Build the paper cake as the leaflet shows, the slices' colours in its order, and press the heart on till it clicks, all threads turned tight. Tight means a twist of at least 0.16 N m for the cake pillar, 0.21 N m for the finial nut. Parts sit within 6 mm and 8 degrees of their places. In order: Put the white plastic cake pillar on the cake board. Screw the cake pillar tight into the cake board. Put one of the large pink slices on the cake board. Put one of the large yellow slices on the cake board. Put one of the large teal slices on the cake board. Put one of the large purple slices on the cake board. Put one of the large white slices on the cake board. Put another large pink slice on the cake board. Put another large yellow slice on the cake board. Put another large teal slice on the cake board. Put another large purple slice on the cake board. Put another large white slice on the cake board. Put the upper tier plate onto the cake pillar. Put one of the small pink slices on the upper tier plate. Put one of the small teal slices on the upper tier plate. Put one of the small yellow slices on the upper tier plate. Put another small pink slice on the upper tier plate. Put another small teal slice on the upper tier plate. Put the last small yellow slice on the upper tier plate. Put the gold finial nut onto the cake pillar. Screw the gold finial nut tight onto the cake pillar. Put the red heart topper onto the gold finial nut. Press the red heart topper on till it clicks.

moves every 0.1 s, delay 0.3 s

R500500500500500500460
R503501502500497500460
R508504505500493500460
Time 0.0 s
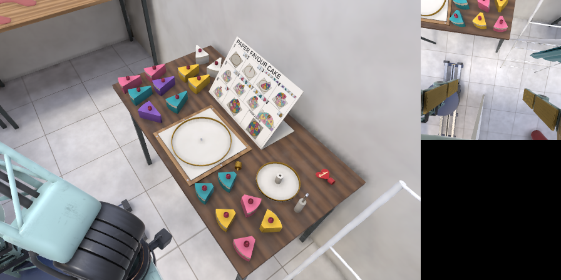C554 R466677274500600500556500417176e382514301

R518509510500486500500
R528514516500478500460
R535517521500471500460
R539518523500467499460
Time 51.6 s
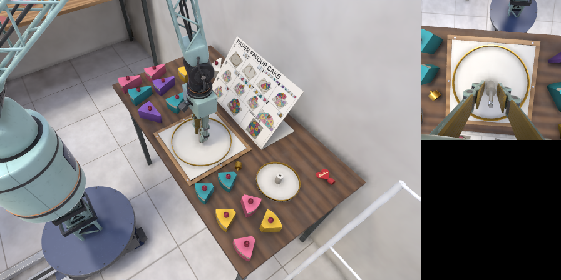C554 R491727425500600500450500587038e462529417

R500491500
R500480500
R499462500
R500449500
R499440501500499500500
R496442503500497501500
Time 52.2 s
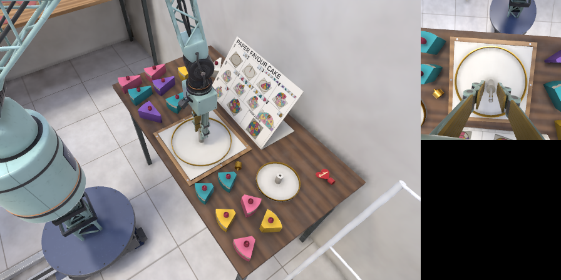C554 R491719425500600500450500587038e456522415

R490455509500490501500
R483470517500483501500
R473489526499475501500
R466502532499468501500
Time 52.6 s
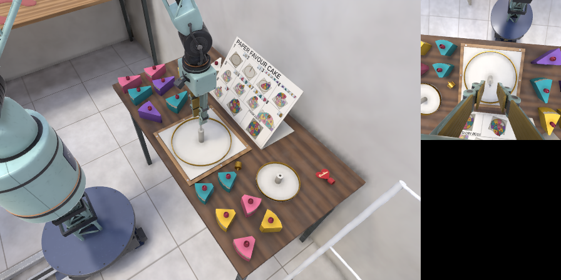C554 R490695427501600500445500583038e439505411

R462509536500464501500
R461511537500463502500
R460511537501462502500
R460512537501462502500
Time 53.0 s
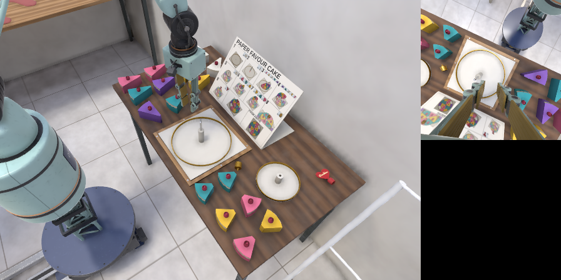C554 R477694439501600499415502552038e431502420

R460511536501463501500
R460512538501463501500
R460512537501463502500
R461511537501462502500
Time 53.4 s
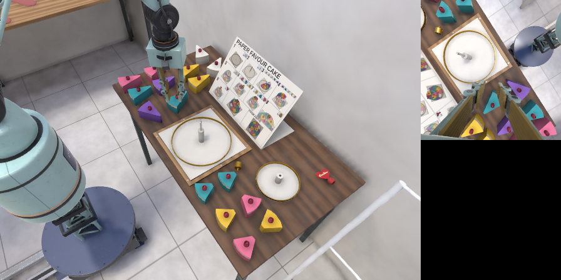C554 R460699455501600499400501499038e425503434

R460511537501462502500
R460512537501463502500
R460512537501463502500
R460512537502463502500
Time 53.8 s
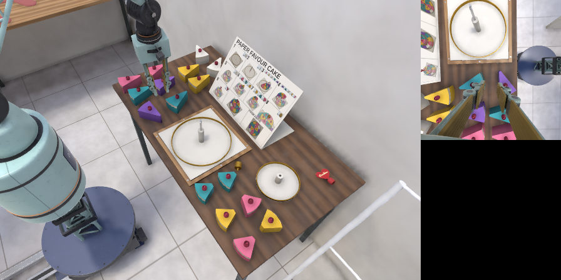C554 R444703471502600498416500447038e417505450

R460511537502463502500
R461512537501462502500
R460512538501462502500
R460511537501463502500
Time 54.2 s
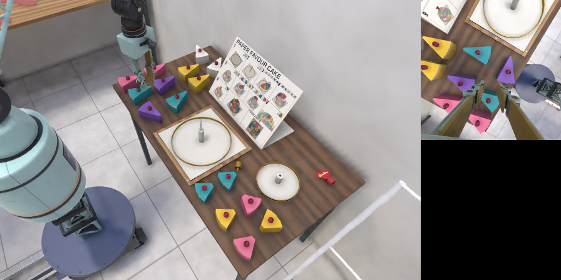C554 R427708486501600499456500410038e408509464

R461511536501464501500
R462511535501465501500
R467509530501470502500
R474507523502476502500
